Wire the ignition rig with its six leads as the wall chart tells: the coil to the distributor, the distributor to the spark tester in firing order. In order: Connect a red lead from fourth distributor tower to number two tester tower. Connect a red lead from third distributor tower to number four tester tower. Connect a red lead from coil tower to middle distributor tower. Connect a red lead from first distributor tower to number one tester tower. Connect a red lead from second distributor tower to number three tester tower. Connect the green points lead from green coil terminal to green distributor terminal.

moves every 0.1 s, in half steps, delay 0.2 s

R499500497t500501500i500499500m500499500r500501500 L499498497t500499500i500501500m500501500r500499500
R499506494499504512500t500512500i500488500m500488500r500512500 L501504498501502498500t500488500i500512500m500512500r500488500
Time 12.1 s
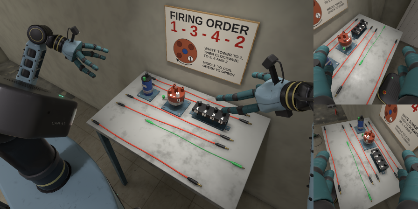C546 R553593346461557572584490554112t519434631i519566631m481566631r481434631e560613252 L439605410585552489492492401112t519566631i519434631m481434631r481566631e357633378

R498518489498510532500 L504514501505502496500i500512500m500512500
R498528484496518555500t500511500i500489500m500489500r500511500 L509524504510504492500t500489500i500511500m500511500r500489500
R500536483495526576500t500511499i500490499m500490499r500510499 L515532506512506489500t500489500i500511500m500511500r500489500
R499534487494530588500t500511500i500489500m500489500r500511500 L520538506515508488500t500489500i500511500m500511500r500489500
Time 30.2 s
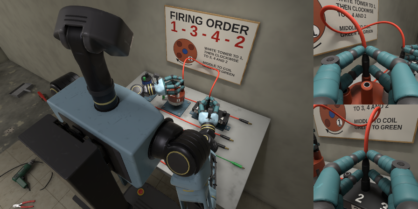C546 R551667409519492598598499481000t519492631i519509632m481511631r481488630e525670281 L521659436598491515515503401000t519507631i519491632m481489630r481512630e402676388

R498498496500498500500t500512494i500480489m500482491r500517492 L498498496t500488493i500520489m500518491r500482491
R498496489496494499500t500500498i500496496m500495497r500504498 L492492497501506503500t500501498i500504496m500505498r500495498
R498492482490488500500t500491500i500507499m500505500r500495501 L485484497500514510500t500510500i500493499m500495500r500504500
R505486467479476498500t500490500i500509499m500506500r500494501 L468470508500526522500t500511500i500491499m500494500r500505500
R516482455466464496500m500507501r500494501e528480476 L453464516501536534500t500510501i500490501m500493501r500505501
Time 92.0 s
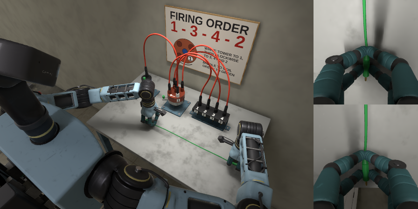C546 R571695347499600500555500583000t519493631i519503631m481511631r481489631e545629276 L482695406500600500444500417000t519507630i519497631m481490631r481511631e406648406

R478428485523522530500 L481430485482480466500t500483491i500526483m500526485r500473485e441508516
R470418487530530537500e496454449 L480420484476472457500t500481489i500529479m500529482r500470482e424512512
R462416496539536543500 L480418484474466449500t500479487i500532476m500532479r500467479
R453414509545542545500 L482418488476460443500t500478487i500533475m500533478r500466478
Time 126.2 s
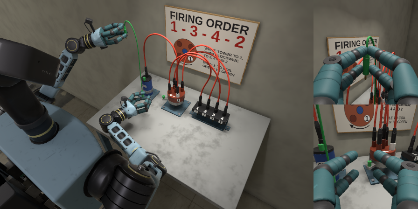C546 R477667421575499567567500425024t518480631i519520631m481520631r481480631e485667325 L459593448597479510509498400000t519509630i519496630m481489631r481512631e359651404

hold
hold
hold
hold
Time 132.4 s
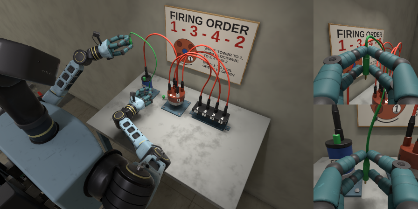C546 R482673439560499580580499439000t518494632i519510632m481511631r481489631e489662331 L464613450596478517517498401000t519509630i519496630m481489631r481512631e362662394

R548460479502532497500t500526483i500464474m500466477r500534477e496484517 L526630515500494500500
R546470485501530496500 L522622517501494498500
R543484490501524496500 L518604517
R533500494501518496500t500524485i500466478m500468480r500531480 L513582516
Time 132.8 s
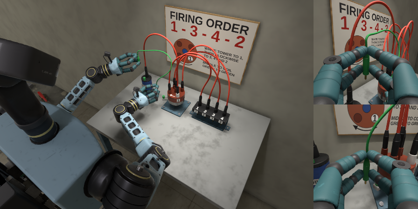C546 R491666436574498567567498426000t518494632i519509632m481511631r481490631e489660333 L469637453595477522522498402000t519509630i519496630m481489631r481512631e371671383

R522506496501512496500t500520489i500473484m500474486r500525486 L509552511500498500500
R511504498 L504526505
hold
Ri500472484m500474486
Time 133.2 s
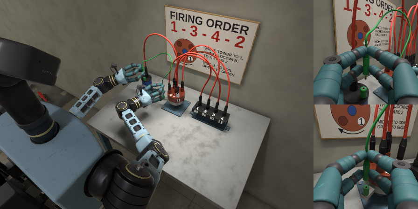C546 R497666435581495559559496419000t518494632i519509632m481511631r481490631e487659335 L471651456594476523523498403000t519509630i519496630m481489631r481512631e378673379

hold
L502498497
R499502497 L501502498
R499508497498500496500 L501508498502500501500
R499512497 L498512499
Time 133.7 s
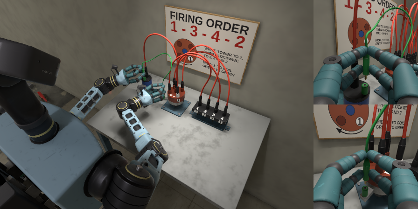C546 R497666435581495558558496419000t518494632i519509632m481511631r481490631e487659335 L471651456594477523523498403000t519509630i519496630m481489631r481512631e378673379

R499514497 L499514497
R499514497 L499516497
R499514497e498494506 L502514497
R499510497e503494507 L502510497
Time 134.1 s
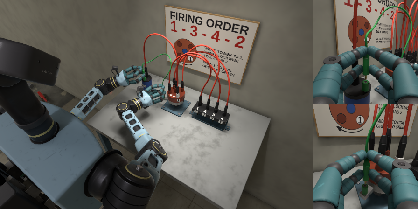C546 R497668435581494558558494419000t518494632i519509632m481511631r481490631e486659335 L471654456594477523523498403000t519509630i519496630m481489631r481512631e378674379

hold
Rt500522487i500469481m500471483r500528483 L501504498
Rt500524485i500466478m500468480r500531480
Rt500526484i500464475m500465477r500534478
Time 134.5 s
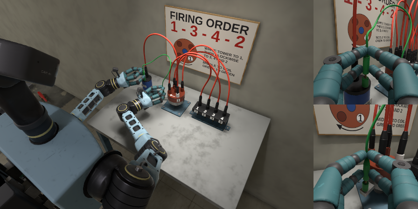C546 R496669435581494558558494419000t518494632i519509632m481511631r481490631e486658336 L471656456594477523524498403000t519509630i519496630m481488631r481512631e379674378

hold
R501506498499500502500 Li500503499
R501512498498500503500 Lt500501500i500499500m500504499r500496499
R503518499495500504500 L501500498t500503501i500493501m500502500r500497500
R503524499494500506500 Lt500504501i500492501m500501500r500498500
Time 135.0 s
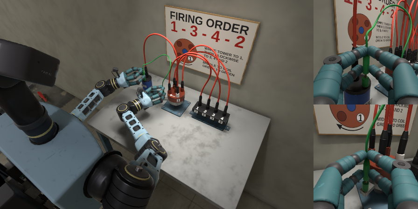C546 R496670435581494558558494419000t518495632i519509632m481511631r481490631e486658336 L471656456594477523524498403000t519509630i519495630m481488631r481512631e379674378

R504526498496500507500e501496503
R504522498 Lt500501500i500497500m500503499r500497499
hold
Lt500499500
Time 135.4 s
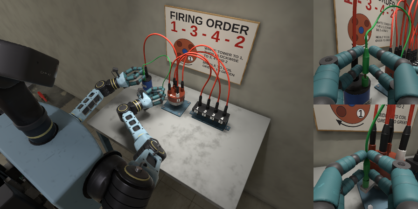C546 R496672435581497559558494419000t518495632i519509632m481511631r481490631e486657337 L471655456594477523524499403008t519512631i519488631m481487632r481513632e379674378

Li500501500m500504499r500496499
Lm500504498
Lm500505498
Lt500499500i500501500r500496498
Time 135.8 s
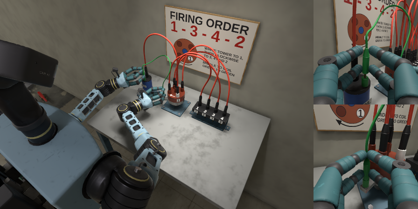C546 R497672435581497559558494419000t518495632i519509632m481511631r481490631e486657337 L471655456594477523523499403007t519512631i519488631m481487632r481512632e379674378

L502502504m500506498
L504502505r500495498
hold
L503502502m500506498
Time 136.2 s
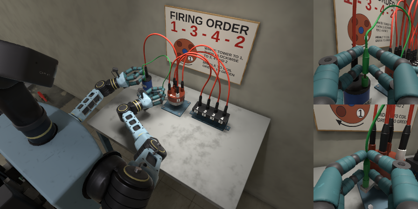C546 R497672435581497559558494419000t518495632i519509632m481511631r481490631e486657337 L471655456594477523523499403006t519511631i519489631m481488632r481512631e379674379

Lr500494498
Lm500507498
Lt500499500i500501500m500506498r500495498
R503510499497500501500 Lt500495500i500505500m500502499r500498499
R502498497499500497500 Lm500501499r500499499
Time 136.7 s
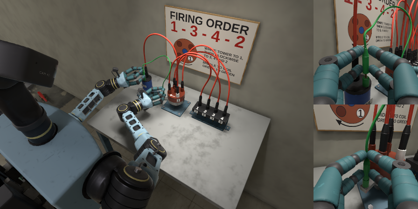C546 R497672435581497559558494419000t518495632i519509632m481511631r481490631e486657337 L471656456594477523523499403005t519511631i519489631m481488632r481512632e380674379

R501494496502500497500 Lt500495500i500505500
R501494496r500533477 Lt500498498i500504497m500508497r500493497
Lt500491495i500515492m500519492r500481492
Lt500490494i500517490m500519491r500480491
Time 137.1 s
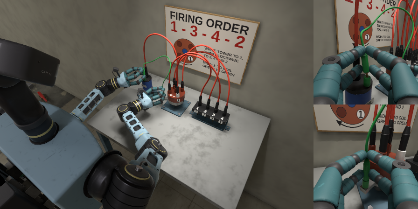C546 R497671435581495559558494419000t518495632i519509632m481511631r481490631e487658336 L471656457594477523523498403000t519506631i519493631m481488631r481513631e380674379

Lt500497499i500506498m500509497r500490497
Lt499500500i500502499m500505498r500494498
Lt500501500i500501499
hold
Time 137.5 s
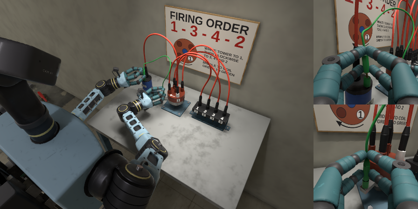C546 R497671435581495558558494419000t518495632i519509632m481511631r481490631e487658336 L471656457594477523524498403000t519506630i519494631m481489631r481513632e379674379

Lt500499499
Li500502499
L498498492
L498496492t500498500i500503499
L498496492
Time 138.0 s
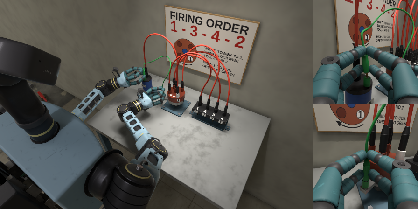C546 R497671435581495558558494419000t518495632i519509632m481511631r481490631e487658336 L471656457594477523524498403000t519507630i519493630m481489631r481513632e379674378

hold
hold
hold
Rt500522486i500468479m500469481r500530481
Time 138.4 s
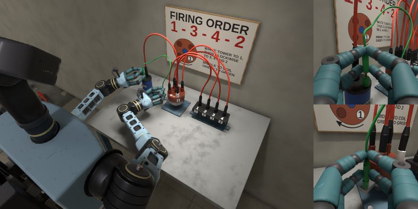C546 R497671435581495558558494419000t518495632i519509632m481511631r481490631e487658336 L471656456594477523524498403000t519507631i519493630m481488631r481512631e379674378

R499498494t500509493i500483490m500483491r500516491
R491498489t500494499i500501498m500500499r500499499
R479496481t500490500i500507500m500505500r500494500
R462488470t500490500i500509500m500505500r500495500
R450480459t500493500i500507501
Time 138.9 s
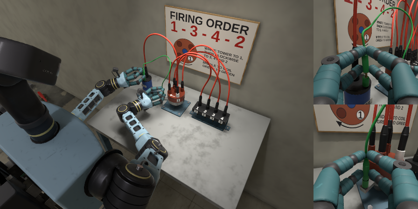C546 R495671434581495559558494419004t518490631i519510630m481512631r481488631e487658336 L471656456594477523523498403000t519507631i519493630m481488631r481512631e379674378

R454472461t500498500i500503500
R462468467e501506496
R477476480
Rt500501500
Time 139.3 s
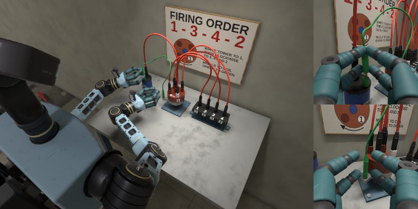C546 R487666428581495559559494419017t518483631i519516631m481516631r481484631e486661333 L471656456594477523523498403000t519507631i519493630m481488631r481512631e379674378

hold
hold
R502496494501490498500 L497492493502504501500
R500492490503476499500 L494484491502510501500
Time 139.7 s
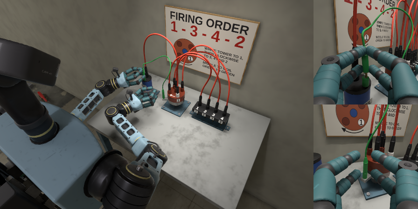C546 R485665427581495559558494419016t518484631i519516631m481516631r481484631e486661333 L471656456594477523523498403000t519507631i519493630m481488631r481512631e379674378

R500488486504460498500 L490480486502518501500
R498482484507448497500 L490482483503524499500
R498480484507440497500e607500445 L488488482503526499500
R496480488507438497500e609486446 L488490482504528498500
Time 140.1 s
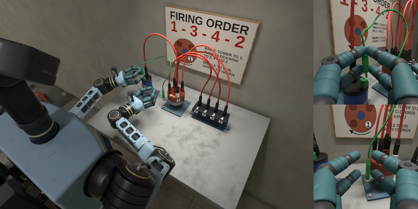C546 R485664426570494571571494430016t518484631i519516631m481517631r481483631e493663329 L470653455596477516516499401000t519507631i519493630m481488631r481512631e377673380

R495482489508436498500e605474448 L488494482503528499500
R494482491508436498500e597466450 L490494483504530501500
R494480494507436500500e589458454 L490496483504530501500
R492480497507436500500e580454460 L490496483504530498500
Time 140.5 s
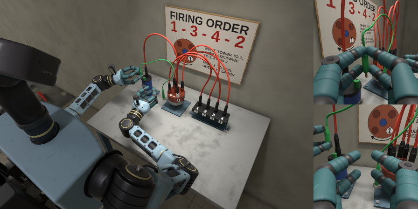C546 R483660425534489594594496466016t518484631i519517631m481517631r481483631e516660317 L467652451597477497497501400000t519507631i519493630m481488631r481512631e376670386

R493480500509436501500e568452467 L491498482504528498500
R492480502508436503500 L491500482503528499500
R492480504508436503500 L489500481503528499500
R490480508506434502500 L490500479503530499500
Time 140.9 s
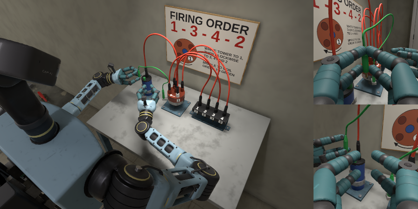C546 R481656425496484599600498504016t518484631i519517631m481517631r481483631e529652310 L466652448595476479479504402000t519507631i519493630m481488631r481512631e378667392

R488482511505436503500 L490500479504530498500
R486484517502438504500 L492500480504528498500
R484484520501440503500 L495502479504526498500
R480482523502444501500 L495500479503524499500
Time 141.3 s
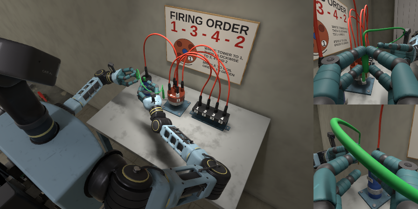C546 R478653426463480591593499537016t518484631i519517631m481517631r481483631e533647310 L464652445590475464464505407000t519507631i519493630m481488631r481512631e380664395

R476484525502454501500 L496500481503520499500
R474484524500466500500 L495500482503516499500
R481488514500480500500
hold
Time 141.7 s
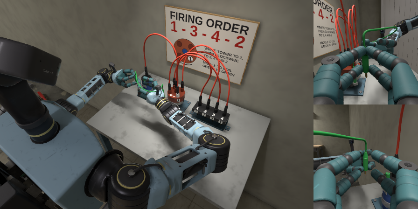C546 R474650431437477575576500564016t518484631i519517631m481517631r481483631e535632323 L463653441584475451451507413000t519507631i519493630m481488631r481512631e383662399

R498498499
hold
hold
hold
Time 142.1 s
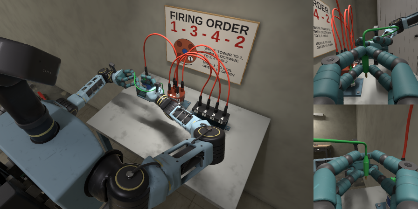C546 R472649432433478571572500569016t518484631i519517631m481517631r481483631e533629328 L463653440582475449449508414000t519507631i519493630m481488631r481512631e383661400

hold
hold
hold
L501498498
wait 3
R490496508
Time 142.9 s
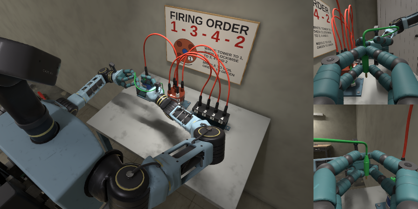C546 R472649432433478571572500569016t518484631i519517631m481517631r481483631e533629328 L463653441582475449449508414000t519507631i519493630m481488631r481512631e384661400

R483494518
R477492523
R478492521
R483492515
R488494511
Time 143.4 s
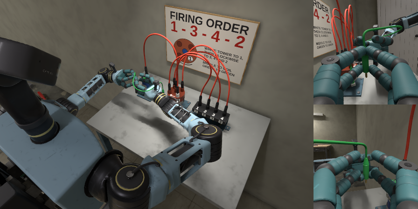C546 R469648436433478570572500569016t518484631i519517631m481517631r481483631e530629331 L463653441582475449449508414000t519507631i519493630m481488631r481512631e384661400

hold
hold
R499498497
hold
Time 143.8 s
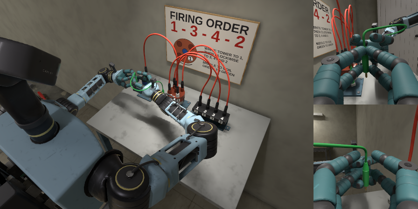C546 R467648438433478571572500569016t518484631i519517631m481517631r481483631e528629333 L463653441582475449449508414000t519507631i519493630m481488631r481512631e384661400

hold
Rt500505500i500496500m500495500r500505500
R499498494
Rt500505500i500496500m500495500r500505500
Rt500505500i500496500m500495500r500505500
Rt500505500i500496500m500500499r500500499
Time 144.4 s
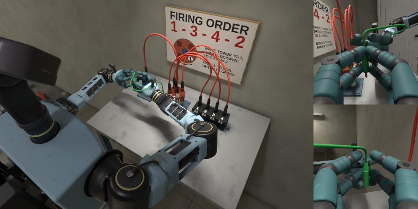C546 R467648438433478571573500569008t518489631i519513631m481513631r481487631e528629333 L463653441582475449449508414000t519507631i519493630m481488631r481512631e384661400

Rt500505500i500496500m500500499r500500499
Rt500504500i500496500
Rt500505500i500496500
Rt500506500i500495500r500499500
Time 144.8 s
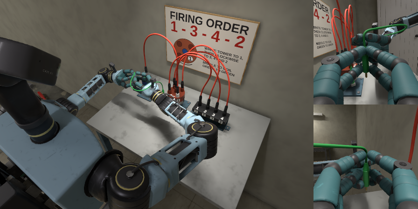C546 R467648438433478571572500569000t518494631i519509631m481514631r481487631e528629333 L463653441582475449449508414000t519507631i519493630m481488631r481512631e384661400

Ri500494500
Ri500493499
Ri500492498
R499498497t500508496i500490495m500494498r500506498
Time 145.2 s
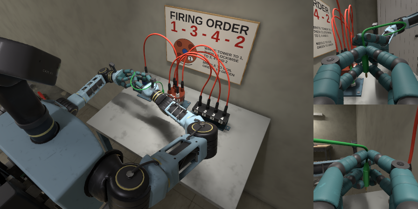C546 R467648438433478571572500569000t518496633i519509633m481514631r481486631e528629333 L463653441582475449449508414000t519507631i519493630m481488631r481512631e384661400

Rt500517490i500477487m500480491r500519491
Rt500525484i500466477m500469482r500530483
Rt500526482i500463473m500467479r500531480
hold
hold
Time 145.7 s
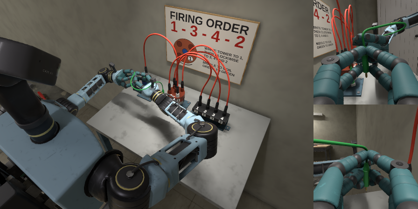C546 R467648438433478571572500569000t518498632i519508632m481512630r481490630e528629333 L463653441582475449449508414000t519507631i519493630m481488631r481512631e384661400

Rt500524484 L499498497t500502500i500500499m500503499r500496499
Lt500514501i500488501m500491500r500508500
Lt500524501i500474501m500478500r500521500
Lt500527500i500471501m500475500r500524500
Lt500519500
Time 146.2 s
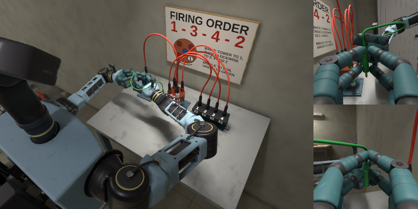C546 R467648438433478571572500569000t518498631i519508632m481511630r481490629e528629333 L463653441582475449449508414010t519514631i519488631m481485631r481516632e384661400

Lt500510499r500510499
hold
hold
L498498496
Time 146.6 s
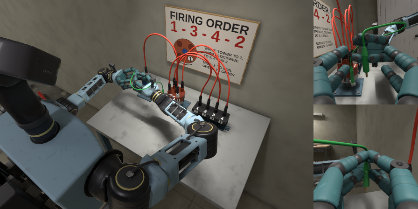C546 R467648438433478571572500569000t518499631i519508632m481511630r481490629e528629333 L463653441582475449449508414058t519537631i519464631m481463631r481537631e384661400

L497500498i500499500
L485502504499498502500
L471504514501496503500
R501498498500506500500 L454502522501488506500
R503496499500514500500 L440498527503476509500
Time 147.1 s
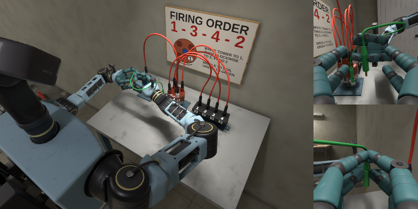C546 R467648438433478571572500569000t518499631i519508632m481511630r481490630e528629333 L461653442583476449449507414060t519538631i519462631m481463631r481538631e382661400

R506494506500528500500e505530479 L436494527503468514500e419512474
R507490512500540500500 L439488522503464517500e414512466
R508490517498550499500 L448484516500462517500e419508462
R510492521498554499500 L456480511500462517500
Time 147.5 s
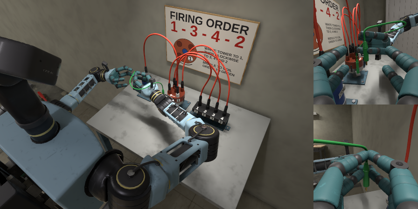C546 R468647439441478578580500560000t518499631i519508632m481511630r481490630e529634329 L451653447591482462462506407060t519538631i519462631m481462631r481538631e369663396

R512494525498554499500 L460478509499462516500
R514496529500554500500 L463478509499462516500
R514500533500554500500 L466476508499462516500
R513504538497552501500 L469476506497464515500
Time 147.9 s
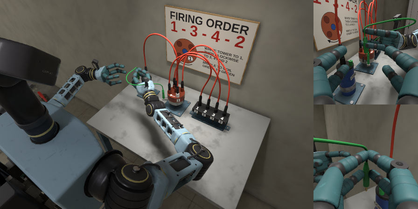C546 R470645444469479593595500532000t518499631i519508632m481511630r481490629e516656323 L443650450599493485485503401060t519538631i519462631m481462631r481538631e356663388

R511510537497544501500 L473476504495468514500
R508514532497536501500 L479480503496474509500
R507512522498524499500 L486482500498482506500
hold
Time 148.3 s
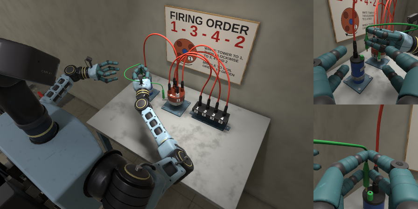C546 R472646451496479598600500504000t518499631i519508632m481511630r481490629e505659328 L438646453600503507507500400060t519538631i519462631m481462631r481538631e346661382

hold
R501498498
L502498497500500500500
hold
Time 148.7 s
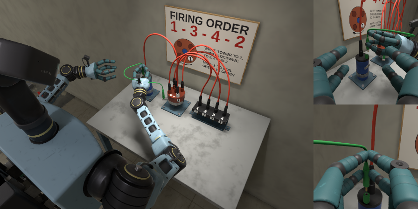C546 R473648454503480598600499496000t518499631i519508632m481511630r481490629e503659330 L436645453599505513513500401060t519538631i519462631m481462631r481538631e345660381

hold
R501502498506502502500
R502506501509502501500
R502510501509500501500
R500510500
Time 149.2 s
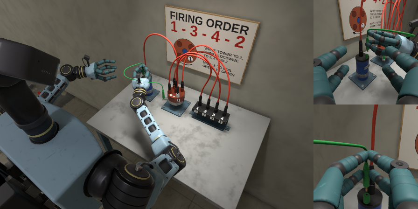C546 R473648454504479598600500496000t518499631i519508632m481511630r481490629e502659330 L436645453599505513513500401060t519538631i519462631m481462631r481538631e345660381

R499510497
R501510496
R501510496 L499498497
R501510496
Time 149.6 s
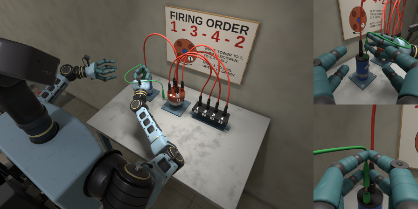C546 R473650455504476597600500496000t518499631i519508632m481511630r481490629e501659330 L436645453599505513513500401060t519538631i519462631m481462631r481538631e345660381

hold
hold
hold
R501510498497500501500
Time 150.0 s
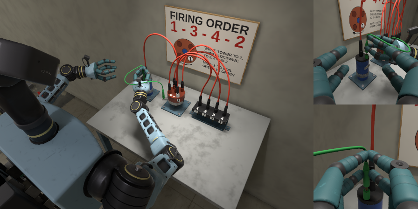C546 R473651454504475597600500496000t518499631i519508632m481511630r481490629e501659330 L436645453599505513513500401060t519538631i519462631m481462631r481538631e345660381

R500518500494500501500
R500524500493500500500
R500526500493500500500
R503524499493500500500
